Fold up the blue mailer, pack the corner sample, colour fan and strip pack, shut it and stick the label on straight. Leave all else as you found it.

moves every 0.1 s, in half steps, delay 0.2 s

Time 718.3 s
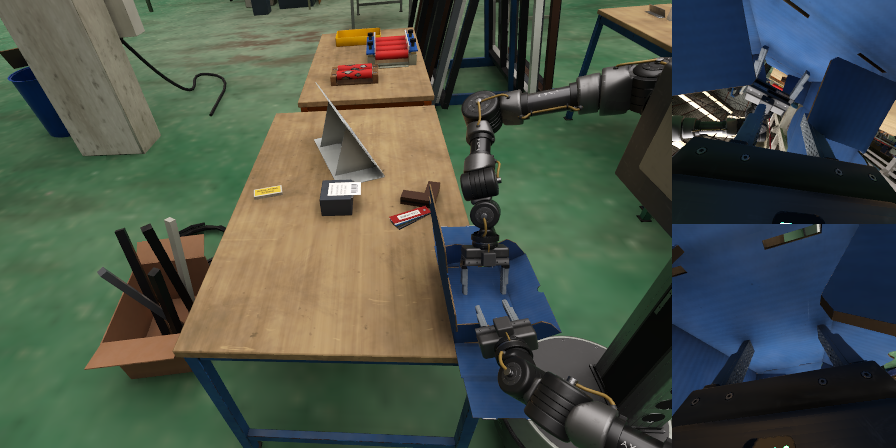C541 R580713412498586449600500496089e590627503 L573692386504524597403526498050e615654277

hold
L498516498499498488497
L500516498499496482494
L502516500499496476500
R500514504500502500460 L504512500499496478500
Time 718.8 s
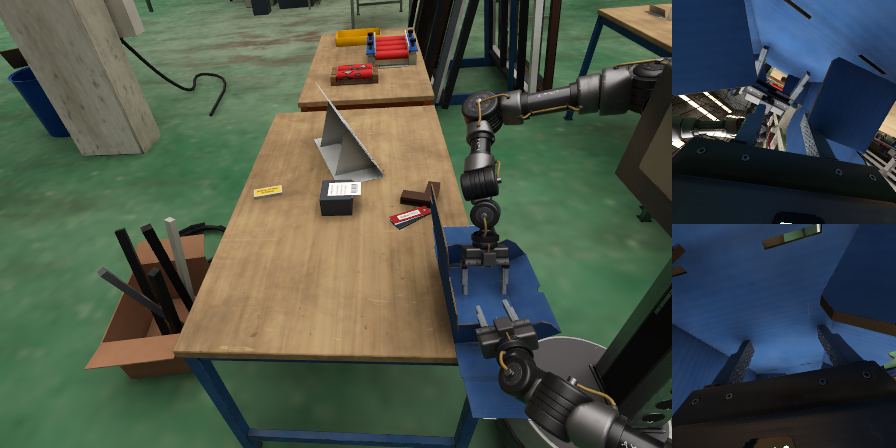C541 R580713412498586449600500496089e590627503 L574692386504524597404528497044e615654277

R503478510494502500460 L502512500499498484500
R505438520486500501460
R509404526476500501460 L496508500500500496500
R522400533472500502460 L500506502
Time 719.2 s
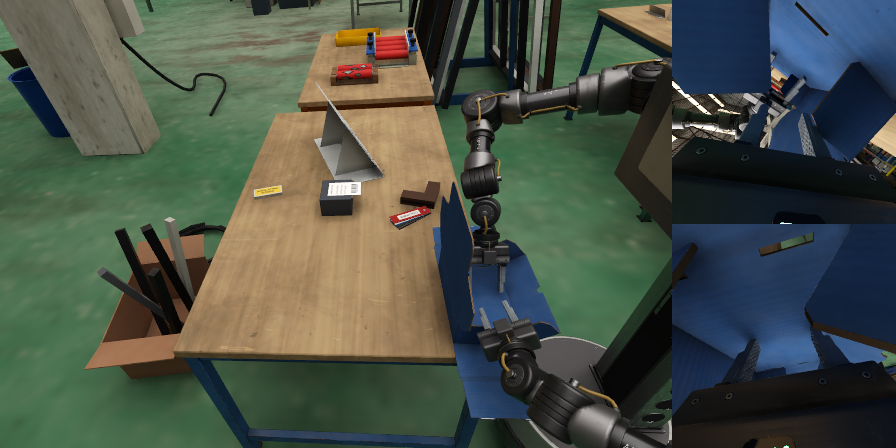C541 R580711413497585447600500495064e590627505 L575693386504524597408538494044e617655277

R532402536466500502460e562474601
R538412536462498500472e574484600
R550436537460498500500e590504599
R560462537460500502500
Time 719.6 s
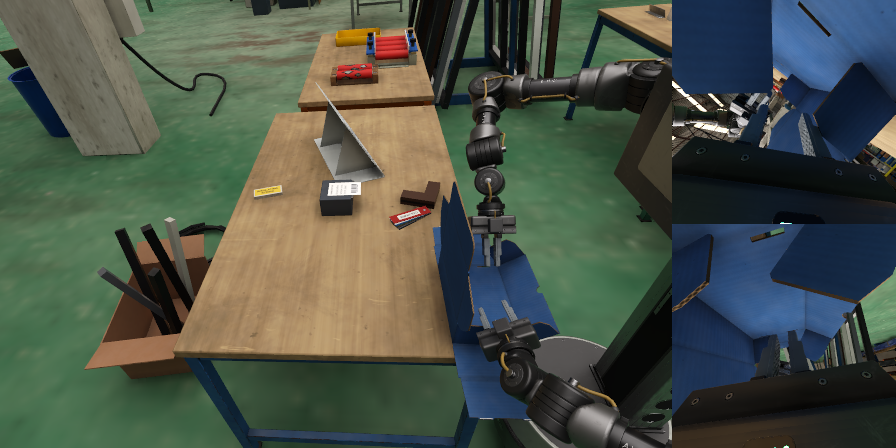C541 R585691419496573432600500495006e599621522 L575693386504524597408538494044e616655277

R568482536460500502500
R572494534460500502500
R572508530460500500500
R568520526460500500500
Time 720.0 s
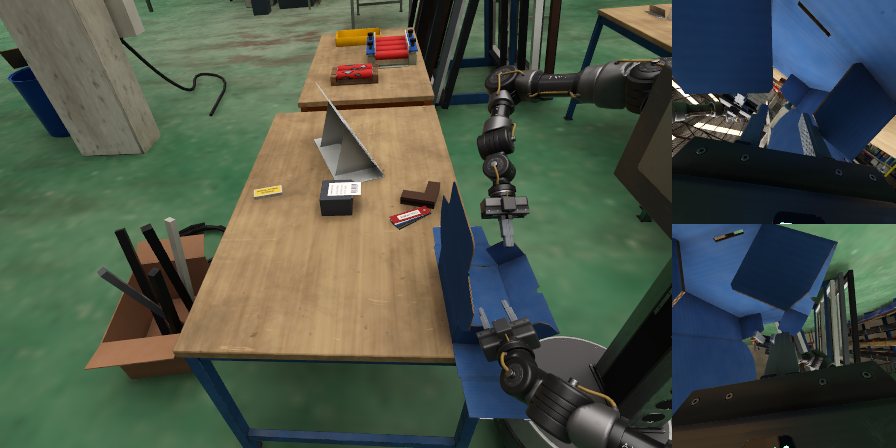C541 R597684426496552415600500495000e617624539 L575693386504524597408539494044e616655277

R557538521462500502500
R545550513464500502500
R510540505476500501500
R474520499
